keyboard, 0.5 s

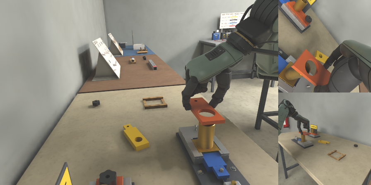R 155 213 451, -5 96 27, -100 -3 -8, 32, tips 20 21 149, 20 89 150, 8 54 76, -13 51 67. Camera 351, -2 35 94, 100 6 0

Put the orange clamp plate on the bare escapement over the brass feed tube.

> d1 f6 s4 x15
